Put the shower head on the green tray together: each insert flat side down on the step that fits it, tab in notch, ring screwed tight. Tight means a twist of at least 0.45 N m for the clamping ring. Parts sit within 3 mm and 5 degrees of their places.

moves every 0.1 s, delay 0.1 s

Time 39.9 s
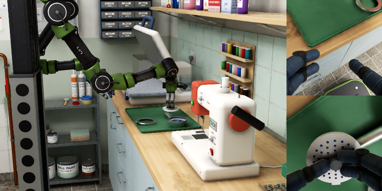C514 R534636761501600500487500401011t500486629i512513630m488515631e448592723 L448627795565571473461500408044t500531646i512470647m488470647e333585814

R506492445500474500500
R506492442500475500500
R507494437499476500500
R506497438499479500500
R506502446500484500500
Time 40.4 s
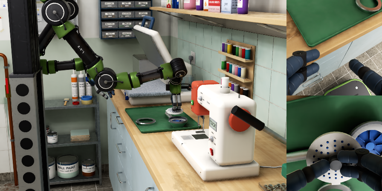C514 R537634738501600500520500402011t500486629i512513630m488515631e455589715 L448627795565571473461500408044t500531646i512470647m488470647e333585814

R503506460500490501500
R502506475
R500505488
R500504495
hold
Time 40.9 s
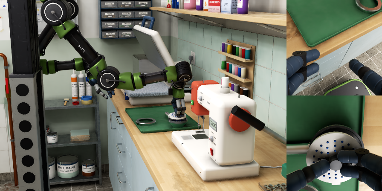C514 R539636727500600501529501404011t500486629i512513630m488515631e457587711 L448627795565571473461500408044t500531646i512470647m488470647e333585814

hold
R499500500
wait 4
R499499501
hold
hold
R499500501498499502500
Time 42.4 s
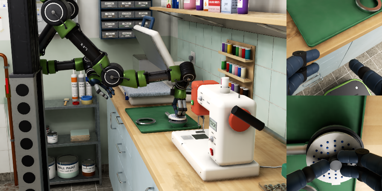C514 R539638727492599492531495405011t500486629i512513630m488515631e463583714 L449628795565571473461500408044t500531646i512470647m488470647e333585814

R501503500500500500500
R500504500501500497500
R498505500502500494500
R497506500502500492500
R498505500502500491500
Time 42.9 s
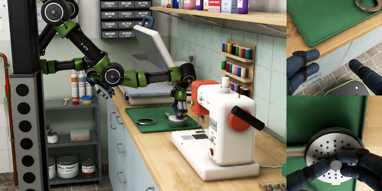C514 R539640727495600492531494405011t500486629i512513630m488515631e461584713 L448627795565571473461500408044t500531646i512470647m488470647e333585814

R498505500
R498504500t500503499m500495497
hold
hold
hold
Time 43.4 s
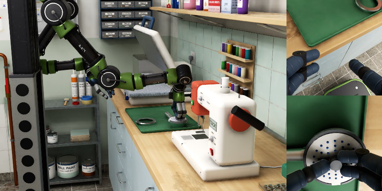C514 R539641727501600494531494405011t500486629i512513630m488515631e458587713 L448627795565571473461500408044t500531646i512470647m488470647e333585814

R499501500t500501499i500498499m500497498
R499500500t500501500i500499500m500499500
R499498500t500499500i500501500m500501500
R499495501t500497500i500503500m500503500
R499488500t500496500i500505500m500504500
R499482500t500495500i500506500m500505500
R499479500m500503500
R498480500
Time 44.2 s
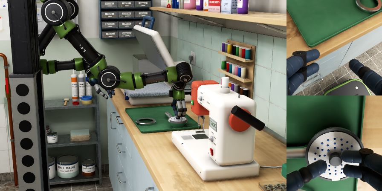C514 R539638727501600494531494405021t500481629i512518630m488519631e458587713 L448627795565571473461500408044t500531646i512470647m488470647e333585814

R499486500m500500499
R499492500
hold
hold
hold
R492500502500501500500t500495500i500504500m500505500 L506500498501501500500
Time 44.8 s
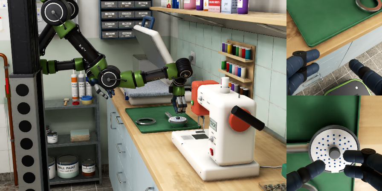C514 R539634727501600494531494405023t500479629i512520630m488520630e458586713 L448627795565571473461500408044t500531646i512470647m488470647e333585814

R484501505500502500500t500487501i500513501m500513501 L513500496503504499500
R471502510501504500500t500479513i500520513m500521513 L524499492508511497500
R461504514502506500500t500479516i500524516m500523516 L532499490514518495500
R454505516503509500500t500474513i500523512m500522512 L536500489520526490500
R450505516503511500500t500478506i500525505m500524505 L536500489524532485500
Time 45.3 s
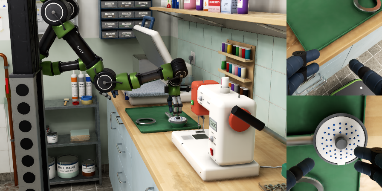C514 R532634730500600494528494404063t500459640i512540642m488540642e452591714 L454628793564571472453507412044t500531646i512470647m488470647e341590820

R449506516503512500500t500483501m500518501 L533500490525535480500
R448506516503512500500t500490500 L529500491526537477500
R448507517503511500500 L526500492527537476500
R449508516503510500500 L524499492528536477500
R456510514502507500500 L523499493529536479500
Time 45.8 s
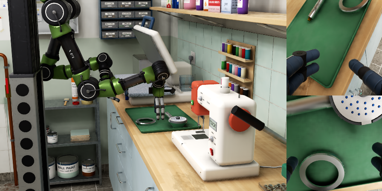C514 R511637736500600498511498401113t500434646i512565647m488565647e427602714 L469628789568564464427551455044t500531646i512470647m488470647e361600826

R465511512501505500500 L523499493530535481500
R477509508 L520500494529532484500
R486507504 L517500495525527487500
L512499496520521491500
R496502500 L508499497514515494500
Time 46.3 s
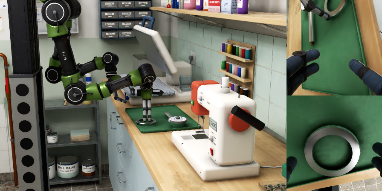C514 R500641740500600500506500400113t500434646i512565647m488565647e417604714 L477628787565564459434574510044t500531646i512470647m488470647e372604828

L505499498509509496500
hold
hold
hold
hold
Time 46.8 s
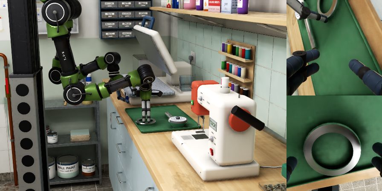C514 R500641740500600500506500400113t500434646i512565647m488565647e417604714 L479628786563565458439575525044t500531646i512470647m488470647e375604827

R500505503501500500500
R500510504
R499514504
R499513503
R499510501
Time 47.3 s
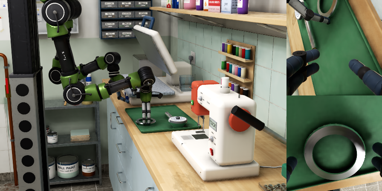C514 R500644741500600500506500400113t500434646i512565647m488565647e417604714 L479628786563565458439575525044t500531646i512470647m488470647e375604827

R499506501
R499503500
hold
hold
hold
Rt500504500i500497500m500496500
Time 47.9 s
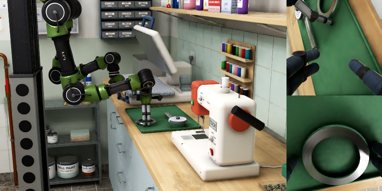C514 R500646741500600500506500400113t500434646i512565647m488565647e416605714 L479628786563565458439575525044t500531646i512470647m488470647e375604827

Ri500496500m500495500
Rt500504500i500496500m500495500
Rt500504500i500496500m500495500
Rt500504500i500496500m500495500
Rt500504500i500496500m500495500
Rt500504500i500496500m500495500
Rt500504500i500496500m500495500
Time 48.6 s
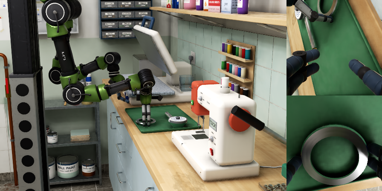C514 R500646741500600500506500400097t500442646i512557647m488556646e416605714 L479628786563565458439575525044t500531646i512470647m488470647e375604827

Rt500499500i500496500m500500501
Rt500501500i500500499m500499500
Rt500507501i500497501m500494501
Rt500513501i500493501m500490501
Rt500516501i500489501m500488501 L500499499
L505499498501502500500
Rm500487500 L513499495504504499500
L522499493510511497500
